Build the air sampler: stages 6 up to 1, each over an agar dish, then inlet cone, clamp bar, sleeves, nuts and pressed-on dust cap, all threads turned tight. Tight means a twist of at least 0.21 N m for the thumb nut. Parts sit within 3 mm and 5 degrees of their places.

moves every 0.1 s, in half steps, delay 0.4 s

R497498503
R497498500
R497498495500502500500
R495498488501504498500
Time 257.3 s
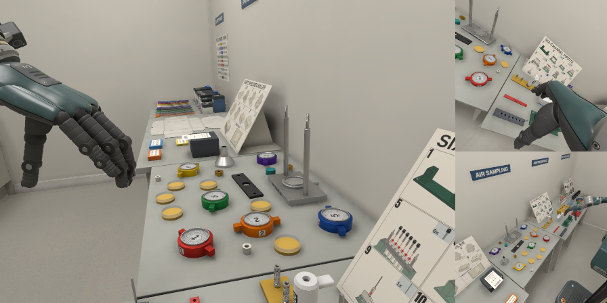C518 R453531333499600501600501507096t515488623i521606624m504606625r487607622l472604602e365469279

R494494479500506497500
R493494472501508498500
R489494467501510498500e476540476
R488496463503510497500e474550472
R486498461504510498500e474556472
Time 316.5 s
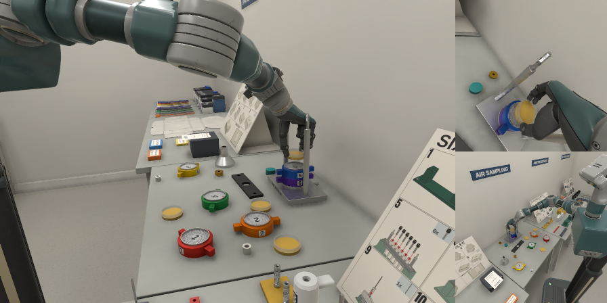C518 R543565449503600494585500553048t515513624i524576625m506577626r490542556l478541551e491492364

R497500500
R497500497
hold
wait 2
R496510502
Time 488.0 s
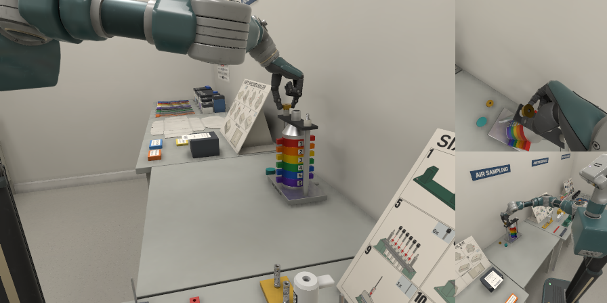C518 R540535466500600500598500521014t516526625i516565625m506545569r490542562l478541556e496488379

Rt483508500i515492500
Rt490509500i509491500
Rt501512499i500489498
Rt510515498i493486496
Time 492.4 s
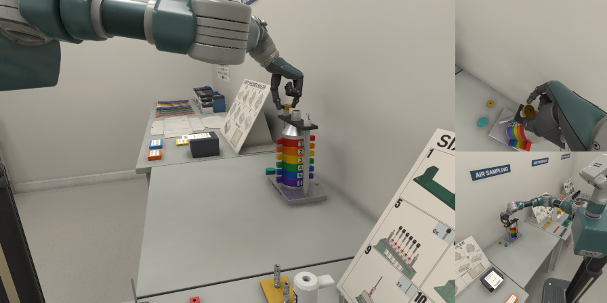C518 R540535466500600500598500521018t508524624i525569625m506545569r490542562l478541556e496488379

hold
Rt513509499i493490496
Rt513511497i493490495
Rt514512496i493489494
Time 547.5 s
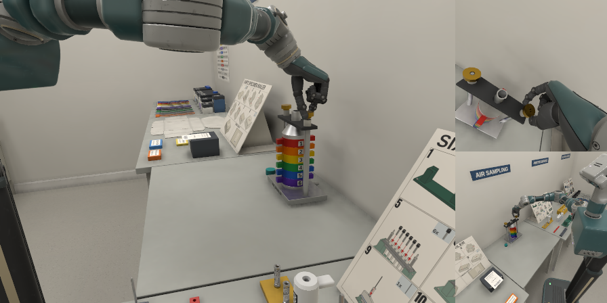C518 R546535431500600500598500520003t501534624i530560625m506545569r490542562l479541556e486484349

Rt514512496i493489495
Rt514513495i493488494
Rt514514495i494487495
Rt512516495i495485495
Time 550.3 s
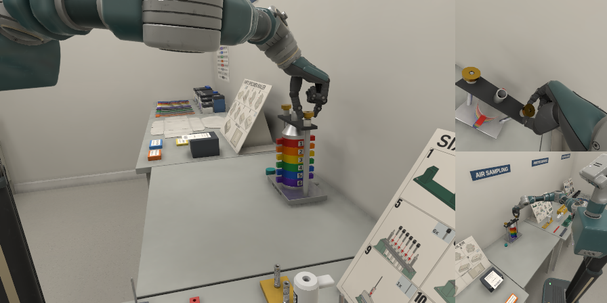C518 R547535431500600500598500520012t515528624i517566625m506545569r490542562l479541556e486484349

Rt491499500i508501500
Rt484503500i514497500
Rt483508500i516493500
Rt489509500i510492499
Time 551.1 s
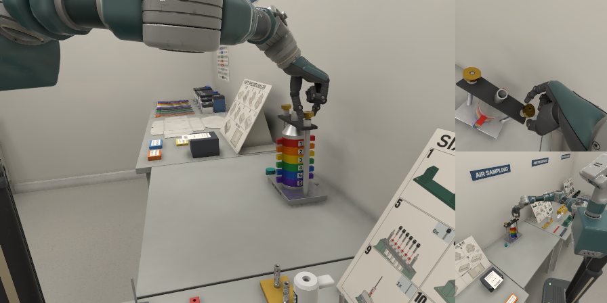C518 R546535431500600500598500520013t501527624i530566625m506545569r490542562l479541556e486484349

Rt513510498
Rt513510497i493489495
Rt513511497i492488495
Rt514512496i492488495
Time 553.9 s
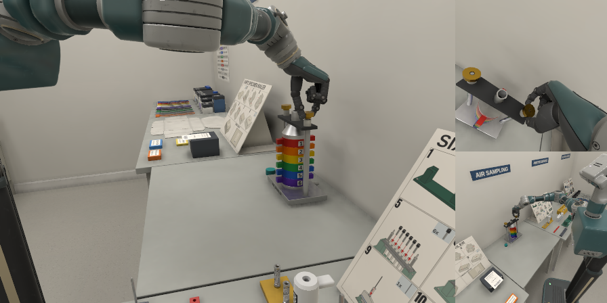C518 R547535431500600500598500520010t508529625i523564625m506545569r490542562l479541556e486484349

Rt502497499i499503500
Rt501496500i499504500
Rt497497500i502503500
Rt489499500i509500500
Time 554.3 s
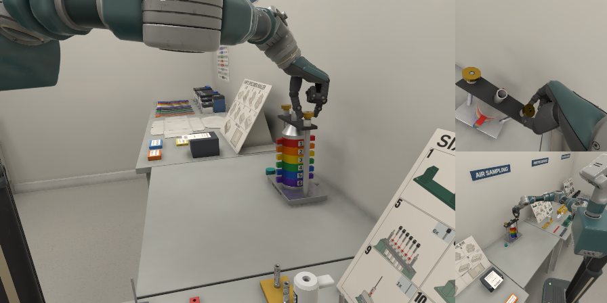C518 R547535431500600500598500520013t517528624i515566625m506545569r490542562l479541556e486484349

R497500500t483504500i515496500
Rt483507500i516493500
Rt491509500i509492499
Rt502512499i500489498
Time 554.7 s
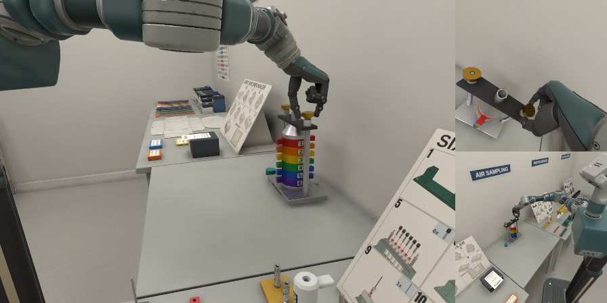C518 R546535431500600500598500520019t516524624i516570625m506545569r490542562l479541556e486484349

Rt510515498i493485496
Rt511515498i491485496
Rt513509499i493489496
Ri493489496
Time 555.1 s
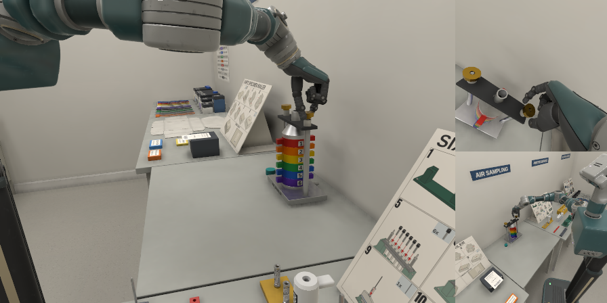C518 R546535431500600500598500520008t499531624i532563625m506545569r490542562l479541556e486484349

Rt514510497i493489495
Rt514511496i492489495
Rt514512496i492488495
Rt513514495i493487495
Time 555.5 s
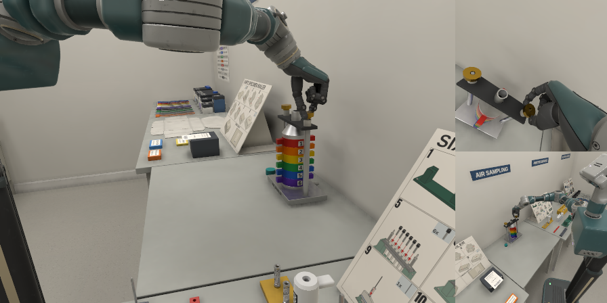C518 R546535431500600500598500520005t502533624i529560625m506545569r490542562l479541556e486484349

Rt511515495i494486495
Rt510517495
hold
Rt502498499i499502500
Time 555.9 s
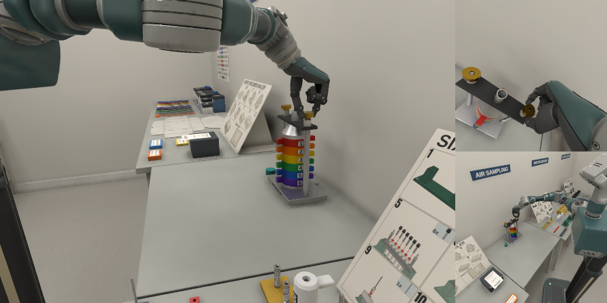C518 R547535431500600500598500520011t510529625i522565626m506545569r490542562l479541556e486484349

Rt500495499i499505500
Rt498495500i500505500
Rt492497500i506502500
Rt485502500i513498500
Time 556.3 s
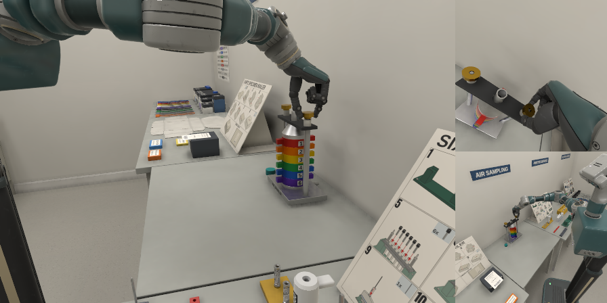C518 R547535430500600500598500520012t518528625i515566625m506545569r490542562l479541556e486484349

Rt483507500i517493500
Rt487509500i512492500
Rt497511500i503490499
Rt507514499i495487497
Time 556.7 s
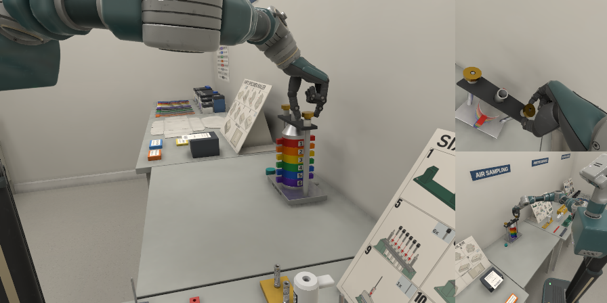C518 R546535431500600500598500520020t514523624i518571625m506545569r490542562l479541556e486484349

Rt512515498i492485495
Rt513510499i493488496
Rt513509498
Rt513510498i492489496
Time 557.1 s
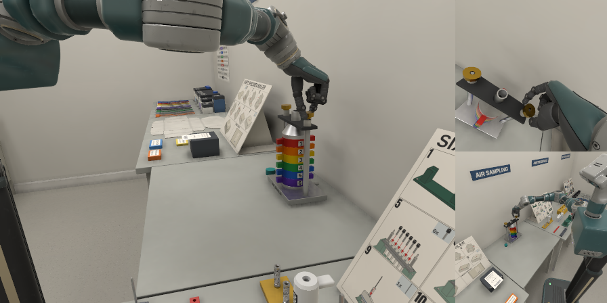C518 R546535431500600500598500520005t499533624i531561625m506545569r490542562l479541556e486484349

Rt514511497i492488495
Rt514512496i492488495
Rt514514495i493487494
Rt513515494i494486494
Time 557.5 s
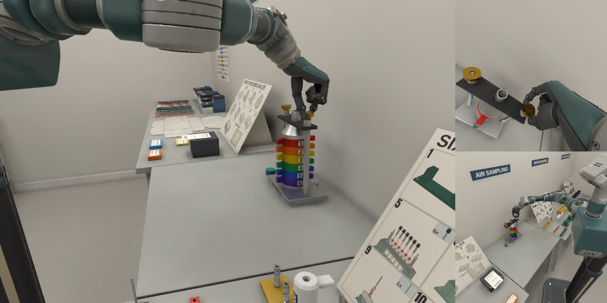C518 R546535431500600500598500520006t503532624i529561625m506545569r490542562l479541556e486484349

Ri495485495
Rt508517494
Rt502499500i498501500
Rt500496500i499504500
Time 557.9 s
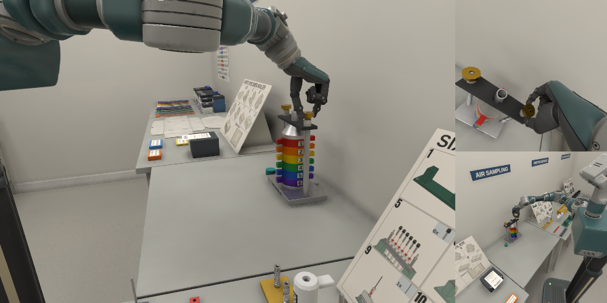C518 R547535431500600500598500520012t512528625i521566625m506545569r490542562l479541556e486484349

Rt499495500
Rt495497500i504503500
Rt488500500i511499500
Rt483505500i516495500
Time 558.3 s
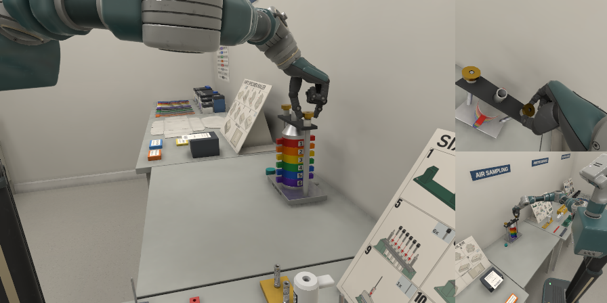C518 R547535430500600500598500520013t519528624i515567625m506545569r490542562l479541556e486484349

Rt484508500i515493500
Rt493510499i507491499
Rt503513499i497488498
Rt511515498i492485496
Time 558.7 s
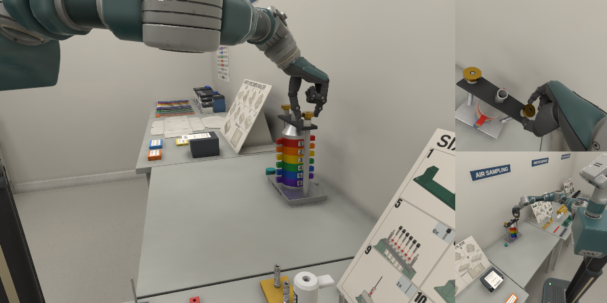C518 R546535431500600500598500520018t510524624i522570625m506545569r490542562l479541556e486484349

Rt513510499i492488496
Rt513509499
Rt513509498i493489496
Rt513510497i493489495
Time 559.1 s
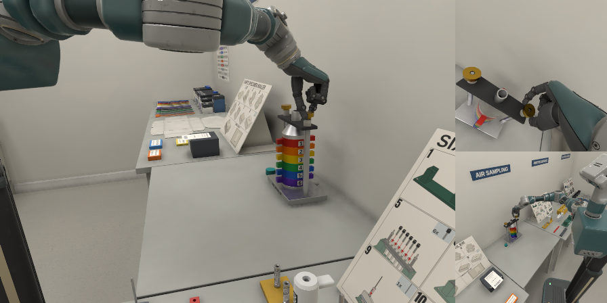C518 R546535431500600500598500520004t500534624i531560625m506545569r490542562l479541556e486484349

Rt514512496i493488495
Rt514513496i493488495
Rt513514495i493487495
Rt512515495i494485495
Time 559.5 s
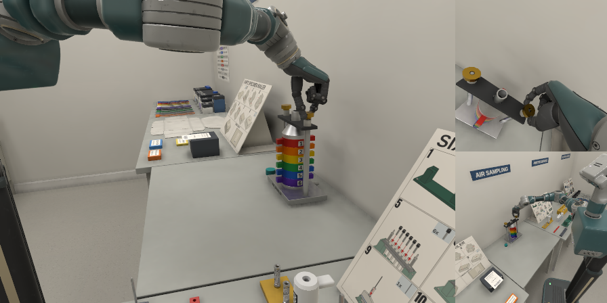C518 R547535431500600500598500520007t504531624i528562625m506545569r490542562l479541556e486484349

Rt510516495
Rt505500500i497500500
Rt503498500i498502500
Rt502496500i499504500
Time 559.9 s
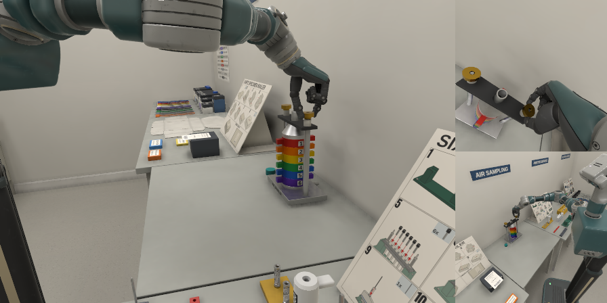C518 R547535431500600500598500520012t512528624i519566625m506545569r490542562l479541556e486484349

Rt498496499i501503499
Rt491498499i508501499
Rt484503500i514497500
Rt483507500i516493500
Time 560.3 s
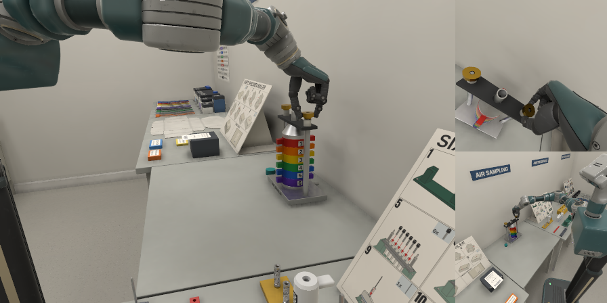C518 R546535431500600500598500520016t518526624i515569626m506545569r490542562l479541556e486484349

Rt489509500i510492500
Rt499512499i501489498
Rt508515499i494486497
Rt511515498i492485496
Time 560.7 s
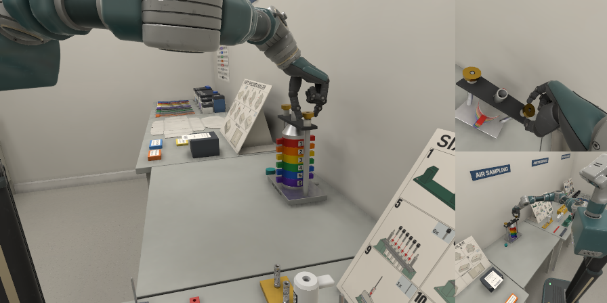C518 R546535431500600500598500520017t506524624i525569625m506545569r490542562l479541556e486484349

Rt513509499i493489497
Ri493489496
Rt514509498i493489495
Rt514511497i493489495
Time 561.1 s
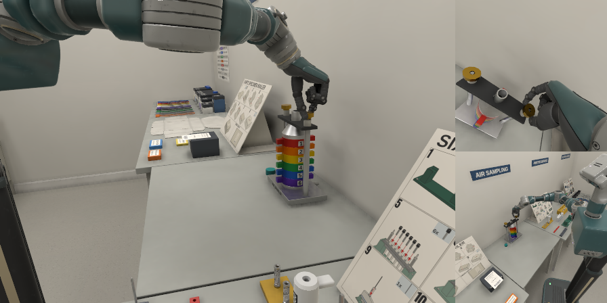C518 R546535431500600500598500520003t501534624i530560625m506545569r490542562l479541556e486484349

Rt514512496i493488495
Rt513514495i492487495
Rt512515495
Rt510516495i495485495
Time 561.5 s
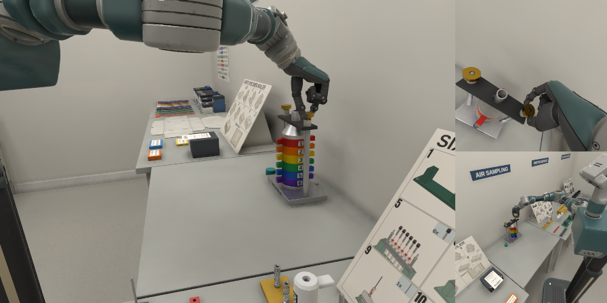C518 R547535431500600500598500520008t505531625i527562625m506545569r490542562l479541556e486484349

Rt508517494
Rt503499499i498502500
Rt501495499i499505500
Rt499495500
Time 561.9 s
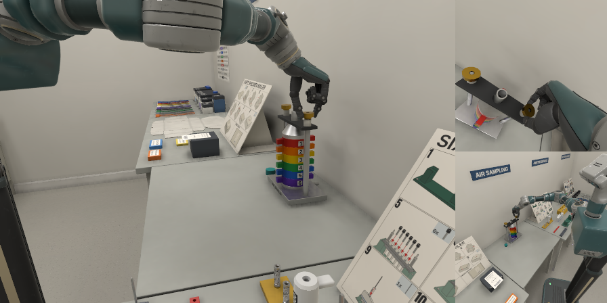C518 R547535431500600500598500520012t514528625i518566625m506545569r490542562l479541556e486484349

Rt494497500i505502500
Rt486501500i512498500
Rt483506500i517494500
Rt486508500i513492500
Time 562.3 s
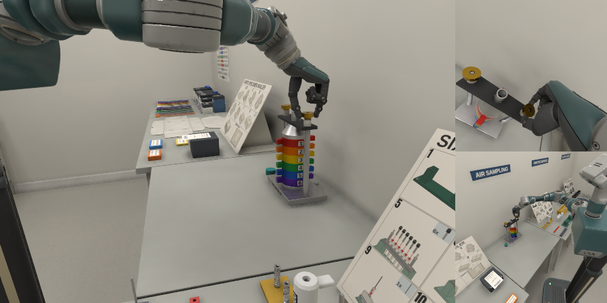C518 R546535431500600500598500520016t518525624i514569625m506545569r490542562l479541556e486484349

Rt495510500i505491499
Rt505513499i496488497
Rt511515498i492485495
Rt513510499i493488496
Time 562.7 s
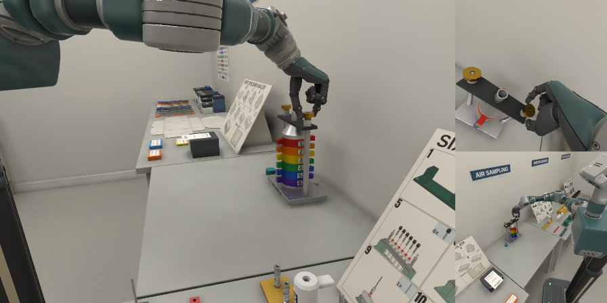C518 R546535431500600500598500520015t503526624i529567626m506545569r490542562l479541556e486484349

hold
Rt513510498i493489496
Rt513511497i492488495
Rt514511496i492488495
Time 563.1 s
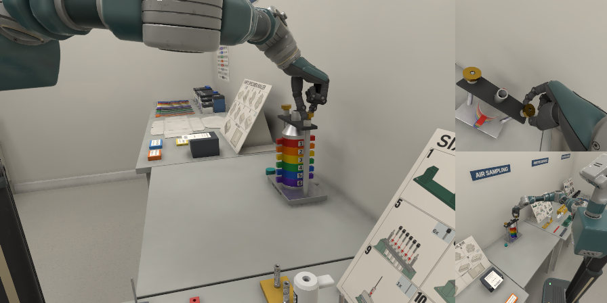C518 R546535431500600500598500520004t501534624i530560625m506545569r490542562l479541556e486484349

Rt514513495i492487494
Rt514514495i493486495
Rt512516495i494485495
hold
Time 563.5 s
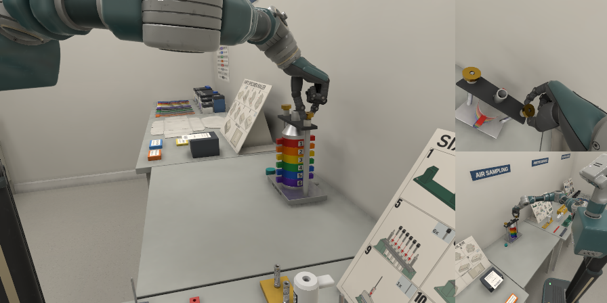C518 R547535431500600500598500520008t505531624i526563625m506545569r490542562l479541556e486484349

R496498502t503500500i498500500
Rt501497500i500503500
Rt500495500i500504500
Rt496497499i502503499
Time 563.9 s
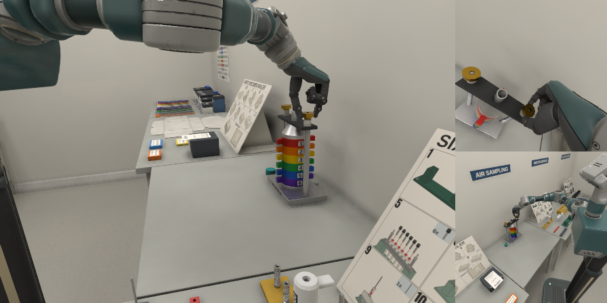C518 R547535431500600500598500520013t517528624i516566625m506545569r490542562l479541556e486484349

Rt489499500i509500500
Rt483504500i515496500
Rt483507500i516493500
Rt491509499i509492499
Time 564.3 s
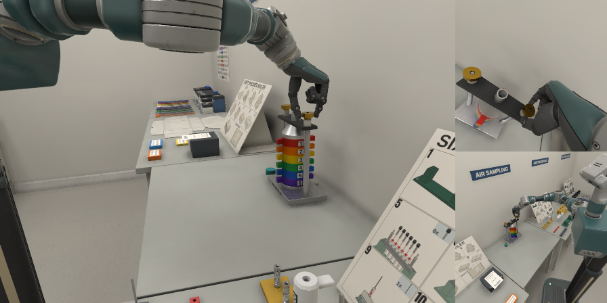C518 R546535431500600500598500520018t518524624i515570625m506545569r490542562l479541556e486484349

Rt502512499i499489498
R497500500t510515498i493485496
Rt511515498i492485496
Rt512510499i493489497
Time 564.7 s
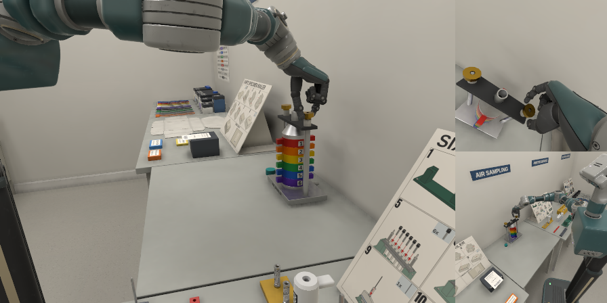C518 R546535431500600500598500520012t500528624i531565625m506545569r490542562l479541556e486484349

Rt513510498
Rt513510497i492490495
R497500500t514511497i492489495
Rt514512496i492488495
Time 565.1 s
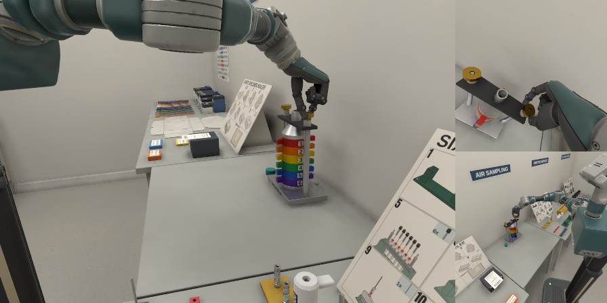C518 R546535431500600500598500520004t502534624i530560625m506545569r490542562l479541556e486484349

Rt514514495i494487495
Rt513516495i495486495
hold
hold
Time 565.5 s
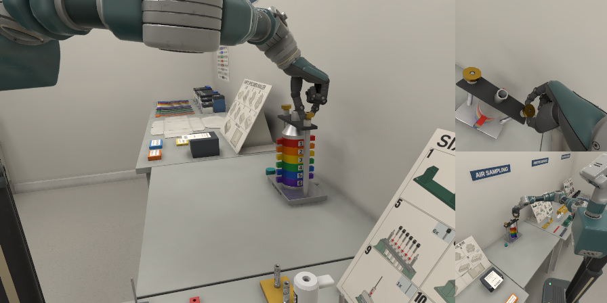C518 R547535431500600500598500520010t506530624i524563625m506545569r490542562l479541556e486484349

Rt503498499i498502500
Rt502496499i498505500
Rt499496500i499504500
Rt493498500i506502500
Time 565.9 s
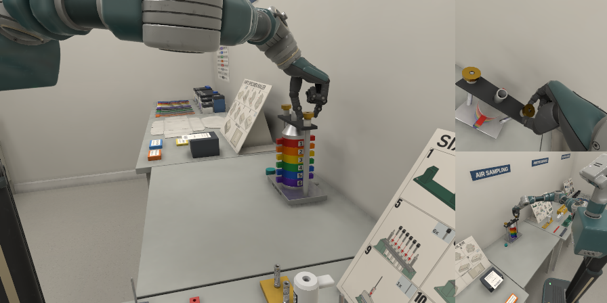C518 R547535431500600500598500520013t515527625i517566625m506545569r490542562l479541556e486484349

Rt485502500i513498500
Rt483507500i517494500
Rt487508500i512492500
Rt497511500i503490499
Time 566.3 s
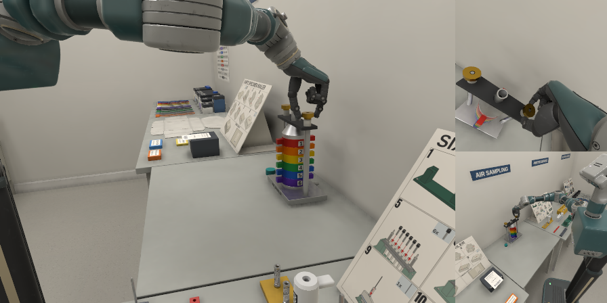C518 R546536431500600500598500520019t517524624i515570625m506545569r490542562l479541556e486484349

Rt507514499i495486497
Rt512515497i492485495
Rt513510499i493489496
Rt513509498
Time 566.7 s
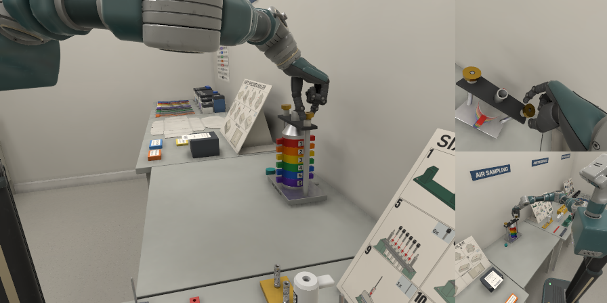C518 R546536431500600500598500520010t499530624i532564625m506545569r490542562l479541556e486484349

Rt514509498i493489496
Rt514511497i493489495
Rt514512496i492489495
Rt513514495i492488494
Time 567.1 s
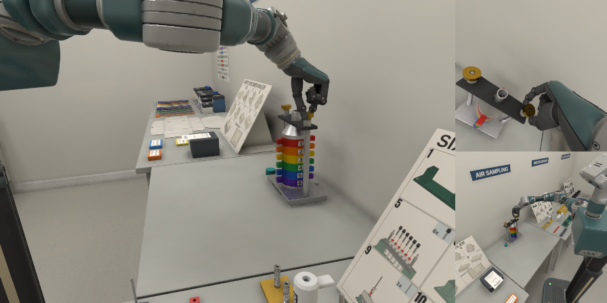C518 R546536431500600500598500520004t502533624i529560625m506545569r490542562l479541556e486484349

Rt513515495i493487495
Ri495485495
Rt509517495
Rt503499499i498501500
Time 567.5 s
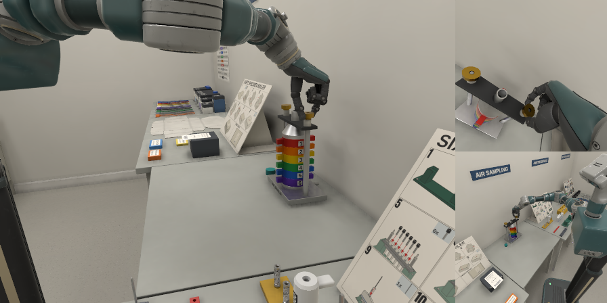C518 R547536431500600500598500520010t509529625i524564625m506545569r490542562l479541556e486484349

Rt501496499i499504500
Rt500495499i499505500
Rt496497500i504503500
Rt488500500i511500500
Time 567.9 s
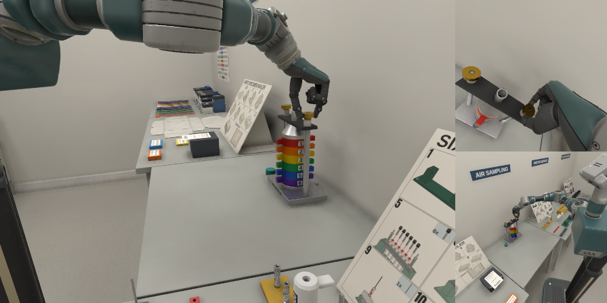C518 R547536431500600500598500520012t517528625i515566625m506545569r490542562l479541556e486484349

Rt483505500i516495500
Rt484508500i515492500
Rt493510500i506491499
Rt504513500i498488498
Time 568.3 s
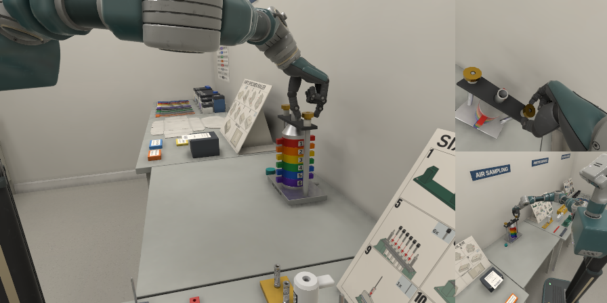C518 R546535431500600500598500520019t516523624i517571625m506545569r490542562l479541556e486484349

Rt511515498i492485496
Rt514510499
Ri493489496
Rt513510498i493489496
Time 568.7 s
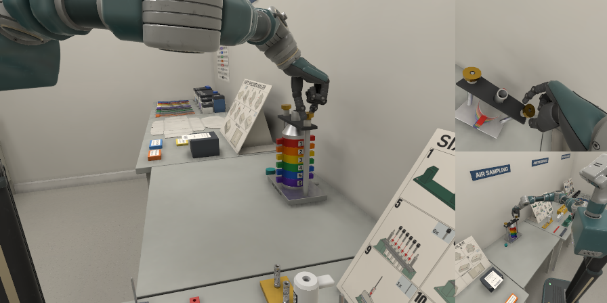C518 R547535431500600500598500520007t499532624i532562625m506545569r490542562l479541556e486484349

Rt513511497i492489495
Rt513512496i492488495
Rt514513496i492488495
Rt514514495i493487495
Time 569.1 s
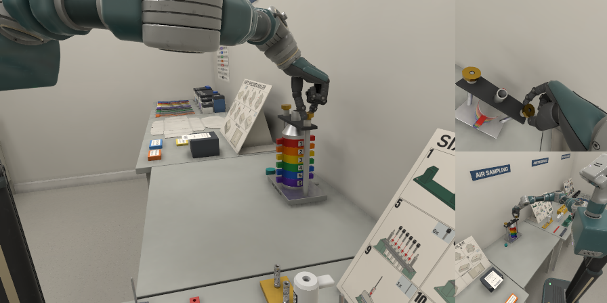C518 R547535431500600500598500520006t503532625i529561625m506545569r490542562l479541556e486484349

Rt513516495i495486495
Rt511517494
Rt504500500i497500500
Rt501498500i498503500
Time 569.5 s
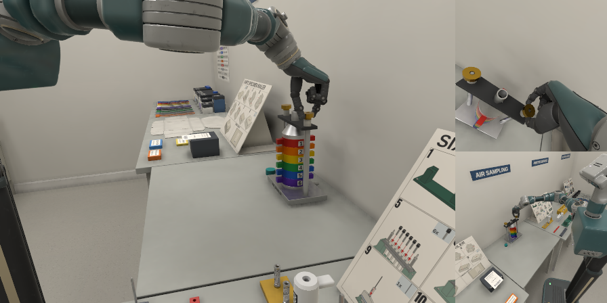C518 R547535431500600500598500520012t509528625i522565626m506545569r490542562l479541556e486484349

Rt500496500i498504500
Rt498497499i501503499
Rt491499499i508501499
Rt484503500i514497500
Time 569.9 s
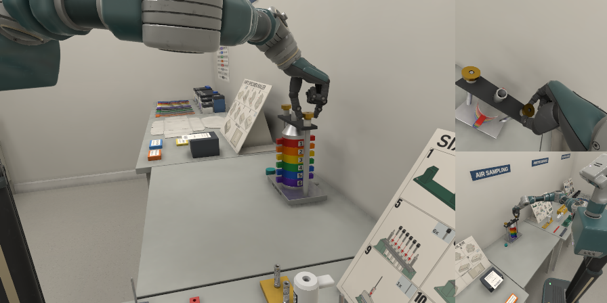C518 R547536430500600500598500520014t518527625i515567626m506545569r490542562l479541556e486484349

Rt483507500i516493500
Rt489508500i510492500
Rt500511499i501489498
Rt509514499i494486497
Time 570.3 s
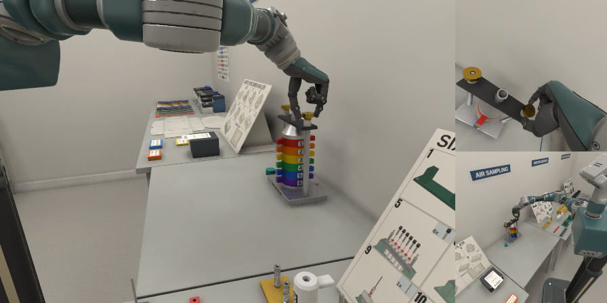C518 R546536431500600500598500520019t513524624i519570625m506545569r490542562l479541556e486484349

Rt511515498i492485496
Rt512510499i493489497
Rt512510498
R497500500t513510497i493490495
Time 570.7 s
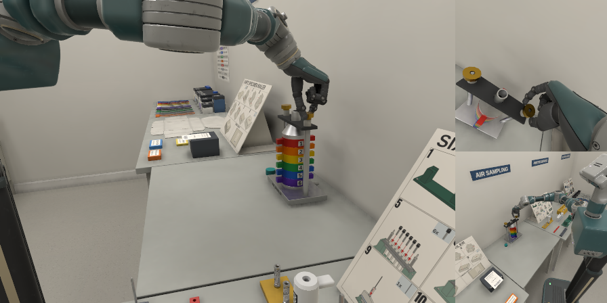C518 R546535431500600500598500520005t500533624i531560624m506545569r490542562l479541556e486484349

Rt514511497i493489495
Rt514512496i492489495
Rt514514495i493488495
Rt513515495i494486495
